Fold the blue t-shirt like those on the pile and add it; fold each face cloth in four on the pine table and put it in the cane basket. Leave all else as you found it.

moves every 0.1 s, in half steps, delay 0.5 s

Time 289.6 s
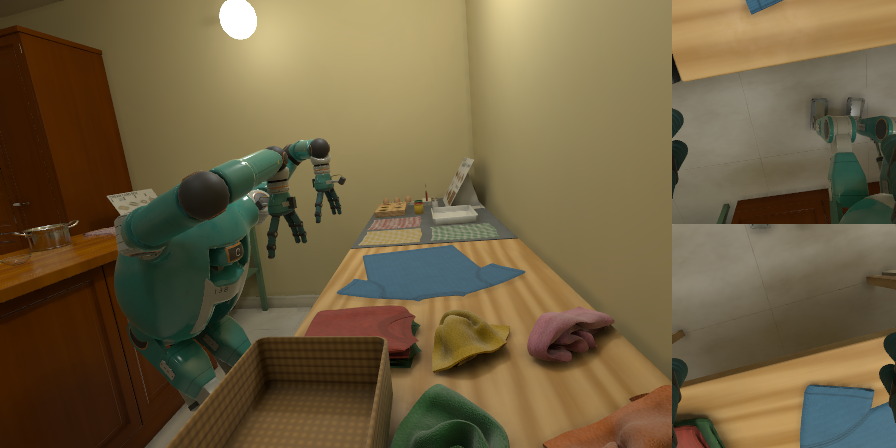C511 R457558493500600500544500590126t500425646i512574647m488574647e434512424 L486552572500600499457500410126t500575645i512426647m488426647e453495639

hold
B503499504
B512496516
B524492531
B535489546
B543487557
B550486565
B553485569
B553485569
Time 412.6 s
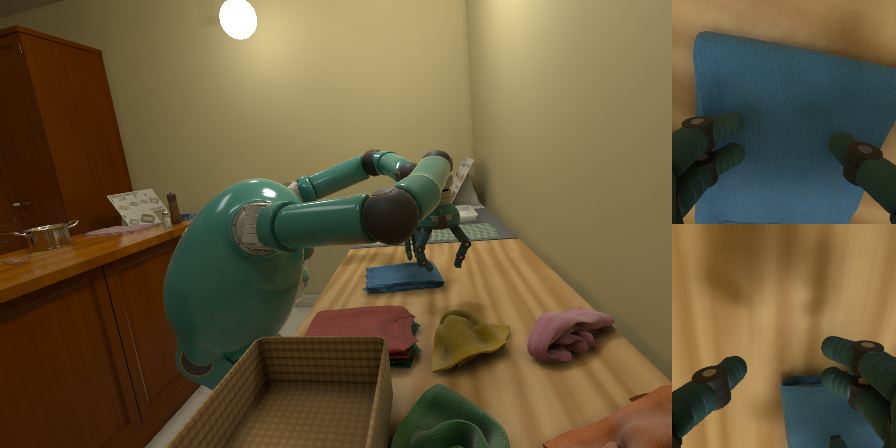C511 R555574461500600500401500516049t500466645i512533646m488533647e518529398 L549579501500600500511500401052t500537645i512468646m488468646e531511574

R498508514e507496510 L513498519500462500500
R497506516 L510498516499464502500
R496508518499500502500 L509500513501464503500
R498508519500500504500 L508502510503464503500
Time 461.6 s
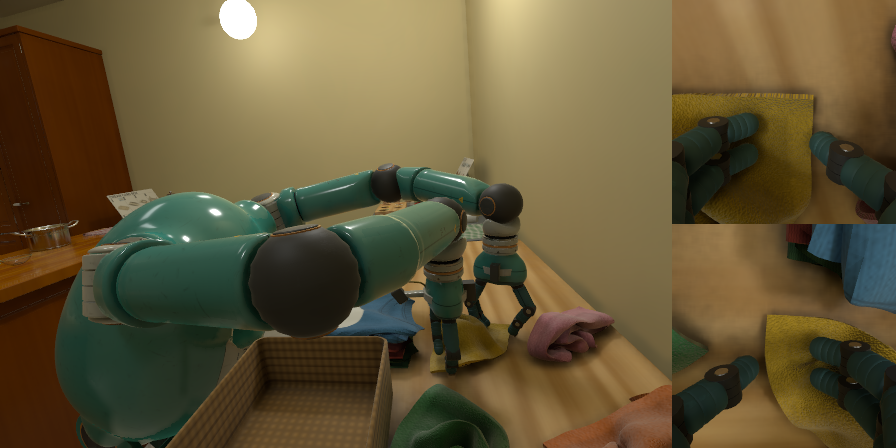C511 R534589387501600509513491599033t500474645i512525646m488525647e489526323 L567589411496600502582505442034t500526645i512475647m488475647e530522473

R502504501
R502504501 L500506500
R500504500
R500504500
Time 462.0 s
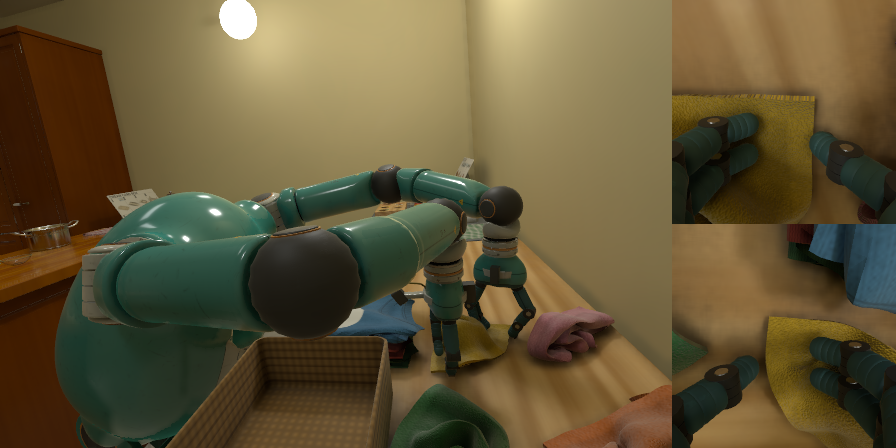C511 R534590387501600509513491599033t500474645i512525646m488525647e489527323 L567590411496600502582505442034t500526645i512475647m488475647e530523473

R500506500
Li500499500
Rm500500499 Lt500501501
hold
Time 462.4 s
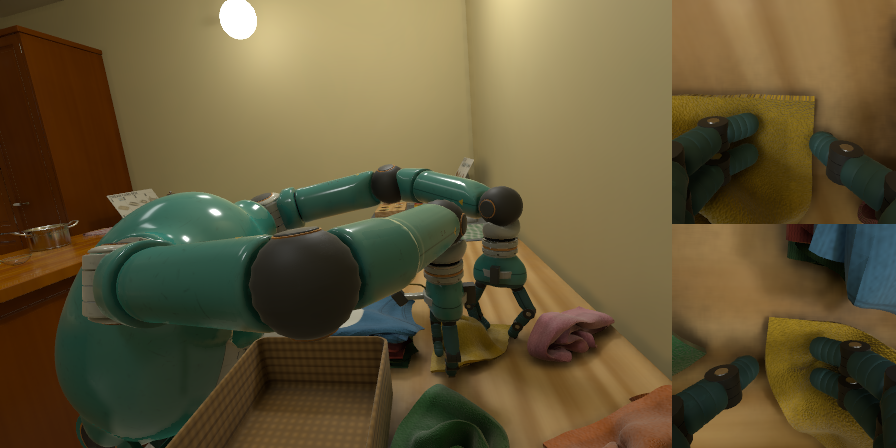C511 R534590388501600509513491599033t500474645i512525646m488525647e489527323 L567590411496600502582505442034t500526645i512475646m488475647e530523473

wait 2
Rt500504500i500495500m500497501 Lt500495500i500504500m500505500
hold
R502504501t500504500m500497501 Lt500494500i500504500m500505500
Rt500504500i500495500m500496500 Lt500495500i500504500m500505500
R501504498t500504500i500495500m500495500 Lt500495500i500504500m500505500
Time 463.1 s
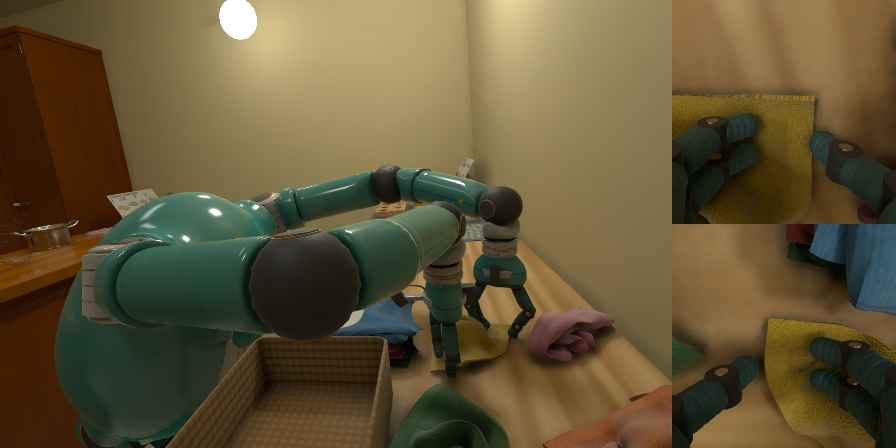C511 R534591388501600509513491599033t500474645i512525646m488525646e489527323 L567590411496600502582504442034t500526646i512475646m488475647e530523473

R501506498t500504500m500495500 Lt500495500i500504500m500505500
Rt500504500i500495500m500495500 Lt500495500i500504501m500505500
Rt500504500i500495500m500495500 Lt500495500i500504501m500505500
Rt500504500i500495500 Lt500495500i500504500m500505500
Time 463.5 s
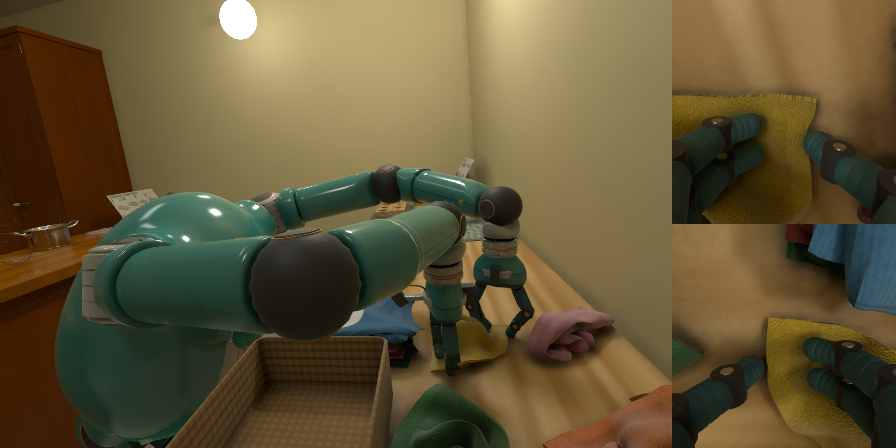C511 R534591388501600509513491599025t500479645i512520646m488522646e489527323 L567590411496600502582504442024t500520646i512479646m488480647e530523473

R501506498t500504500i500495500m500495500 Lt500495500i500506500m500506500
Rt500504500i500495500m500495500 Lt500494500m500506500
Rt500505500i500495500m500494500 Lt500494499i500505500m500506499
Rt500505500i500495500m500499500 Lt500498499i500506500m500501499
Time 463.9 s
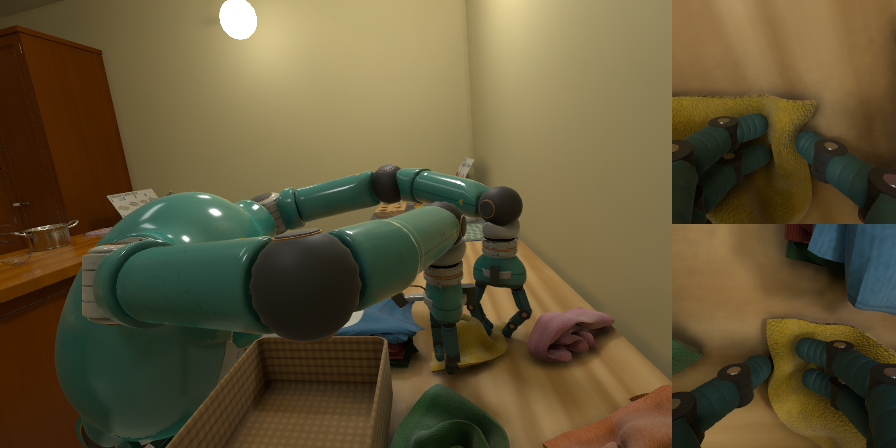C511 R534591388501600509513491599016t500484645i512514647m488519647e489527323 L566590411496600502582505442014t500515646i512482647m488484647e530523473

R499508497t500505500i500494500 Li500506500m500501499
Rt500505500i500494500 L502506501i500506499
Rt500505500i500493500 Lt500492497i500505498m500505498
R501506498t500506500i500493499 Lt500480490i500513494m500514494
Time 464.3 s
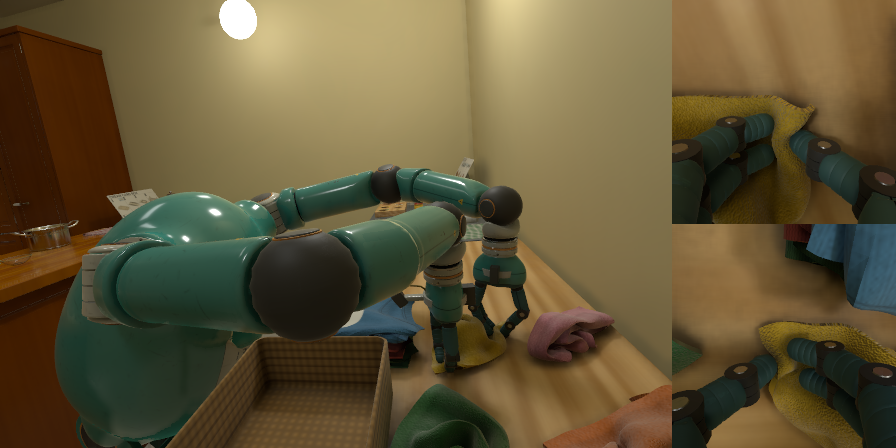C511 R534591388501600509513491599008t500488646i512509647m488517647e489527323 L567590411496600502582505442009t500512647i512486647m488487648e530523473

Rt500505499 Lt500470482i500521489m500523489
Rt500514493i500486493m500489497 Lt500470481i500523488m500523489
Rt500526484i500476487m500480492 Lt500471481m500520490
R499506497t500533477i500470482m500473488 L502506501m500520490
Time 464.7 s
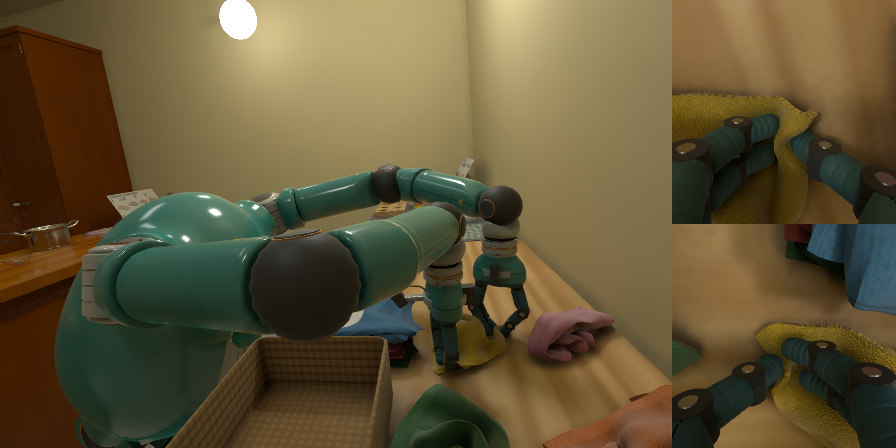C511 R534591388501600509513491599003t500491646i512506649m488518647e489527323 L567590411496600502582505442007t500513646i512490647m488487647e530523473

Rt500528480
Rt500523483i500480487
R501506498t500522484
Ri500481488
